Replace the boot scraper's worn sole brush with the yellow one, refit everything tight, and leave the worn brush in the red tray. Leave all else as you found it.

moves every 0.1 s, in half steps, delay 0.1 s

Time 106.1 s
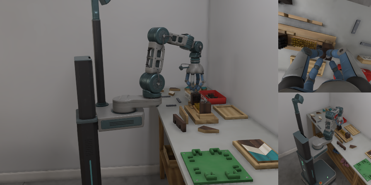C512 R585594696500600500542501591033t500480658i520500657m500532658r480500657e526510660

R506500515500464500500t500501500m500490500r501500500
R507500512502470499500t500509496i487500494m500490495r513500494
R504500507502480499500t500501500i499500500m500495500r501500500
R502500504500490500500t500498501i501500501r498500501
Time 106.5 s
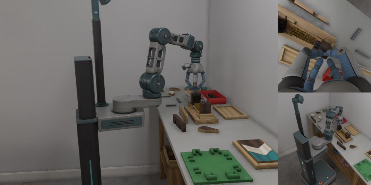C512 R586594699500600500518500598016t500485656i515500655m500520656r486500655e528510661

R501504502t500495502
R500510500
R499518498500500500500
R500526500
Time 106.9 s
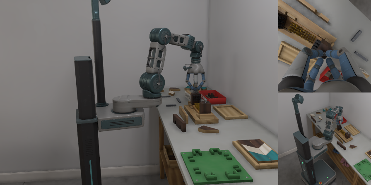C512 R587595700500600500515500599019t500481658i518500657m500519658r481500657e529510661

R500526500
R500518500
R500508500500524500500
R498502501500558500500
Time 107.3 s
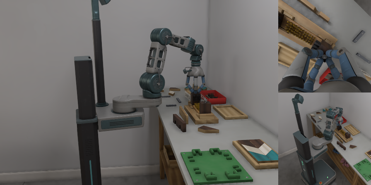C512 R587600700500600500521500598019t500481658i519500657m500519657r481500657e530511662

R500502500500580500500
R500502500500586500500m500501500
R500502500500586500500e499500503
R500502500500586500500
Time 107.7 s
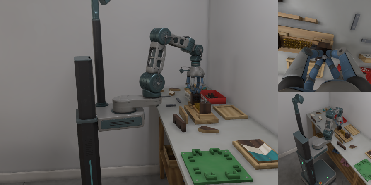C512 R586600700500600500567500575019t500481657i519500657m500519657r481500657e529510663

R502502499500586500500
R500502500500586500500
R500502500500586500500
R499502498500588500500
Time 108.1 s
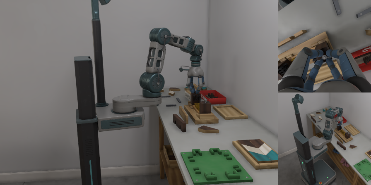C512 R587600700500600500597500523020t500481657i520500658m500519657r480500658e528510665

R499502498500588500500
R500502500500586500500
R500502500500564500500
R500502500500532500500r502500499
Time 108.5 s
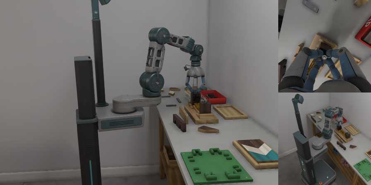C512 R587599700500600500594500465020t500481657i520500658m500519657r479500658e527510667

Ri498500499
hold
Rr503500499
R497502499501502502500t500491500i507500499m500508500r494500499
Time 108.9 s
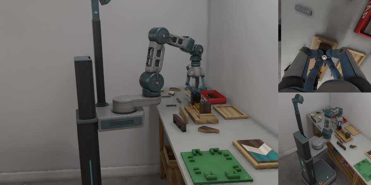C512 R587600700500600500591500459020t500481657i520500658m500519657r479500658e527510667

R497502499501490502500t500479500i521500499m500520500r480500499
R499494498500476500500t500475500i530500498m500525500r470500498
R499474498500470500500t500476500i526500499m500526500r471500498
R501458486500468500500t500489500i511500500m500514500r488500500
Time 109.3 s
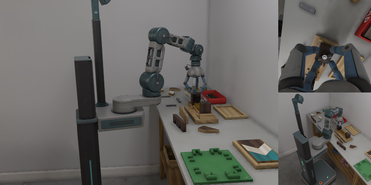C512 R587597699500600500596500473066t500457658i545500656m500541658r455500656e526510666

R503460446500464500500t500498500i500500501m500504500r499500501
R505470404500460500500r505500501
R505482379500456500500m500498500r504500501
R506486374498454501500t500501500
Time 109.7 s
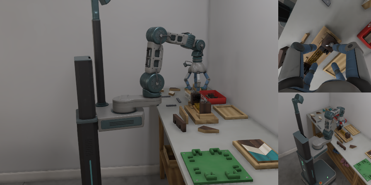C512 R587591682500600500600500502073t500454658i545500657m500546658r454500657e522509656

R506488372498452501500m500499500
R506488372498452501500
R505490375500454500500
R505490388500458500500
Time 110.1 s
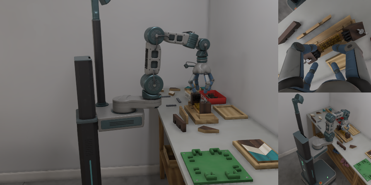C512 R588588652500600501592500540072t500455658i545500657m500545658r455500657e518508644

R505492409498466501500
R502496433498476501500
R502504465498486501500
R501508488
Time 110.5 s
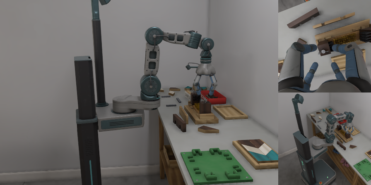C512 R589588640499600500585500553072t500455658i545500657m500545658r455500657e518509639

hold
hold
hold
R493506492
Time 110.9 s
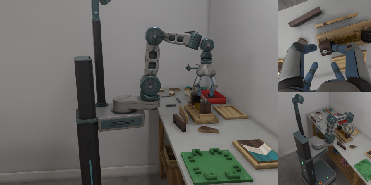C512 R589588640499600500584501554072t500455658i545500657m500545658r455500657e519509639

R488514482
R482524471
R481534469
R487536475
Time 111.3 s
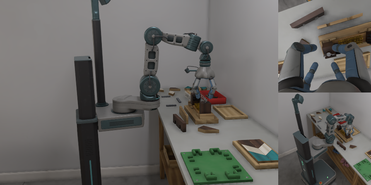C512 R586593635499600500584501553072t500455658i545500657m500545658r455500657e517509637

R493530483
R492516477
R483506468e483500482
R471500472
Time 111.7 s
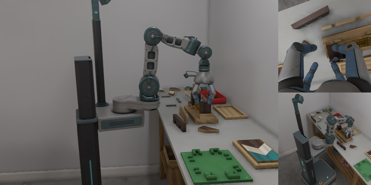C512 R583597629500600500585501553072t500455658i545500657m500546658r455500657e516509634

R460500485
R457500505500500500500
R460500519m500497499
R472500533m500496499
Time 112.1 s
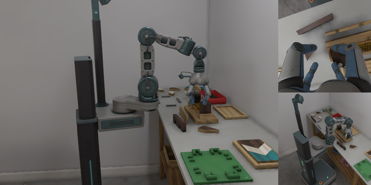C512 R575597630500600500585500553073t500455658i545500657m500547658r455500657e507508634

R486500542
R506500545m500497500
R521500539
R535502527m500501501
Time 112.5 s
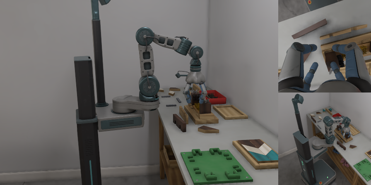C512 R575597638500600500585500553067t500455658i545500657m500540657r455500657e507508636

R542502514m500504501
R543502495m500506501
R539500479m500507501
R526500463m500507501
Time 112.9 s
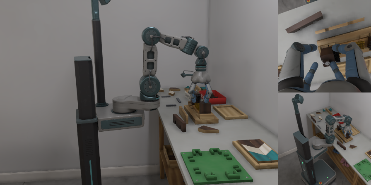C512 R584598637499600500584501554070t500455658i545500657m500544657r455500657e516509637

R512500455m500506501
R494500455
R477500462
R464500476m500498500
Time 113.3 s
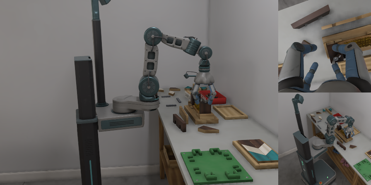C512 R582598629500600500584500554077t500455658i545500657m500551658r455500657e515509634

R458500489m500495499
R458500507m500493499
R462500523m500492499
R475500538m500492499
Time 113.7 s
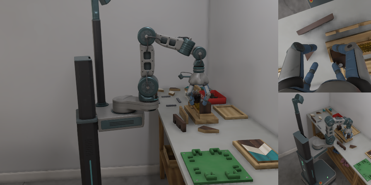C512 R574598631500600500585500553072t500455658i545500657m500546658r455500657e507508634

R490500544
R509502543
R525502537
R536502524m500502500
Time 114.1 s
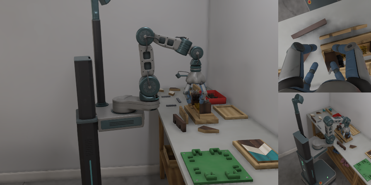C512 R576598639500600500585500553066t500455658i545500657m500539656r455500657e508508636

R543500508m500504501
R543500491m500506501
R537502475m500507501
R523502463m500507501
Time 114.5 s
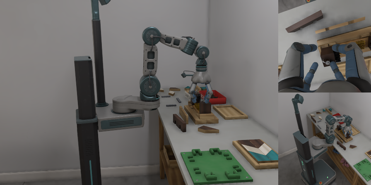C512 R584598638499600500584501554068t500455658i545500657m500542657r455500657e516509637

R507500455m500506501
R489500458
R476500468
R479500482m500498500
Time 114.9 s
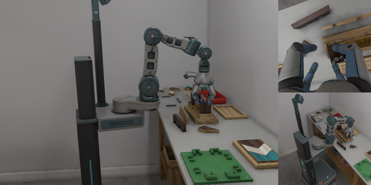C512 R583598630500600500584500554077t500455658i545500657m500551658r455500657e515509634

Rm500495500
Rm500494499
Rm500493499
Rm500492499
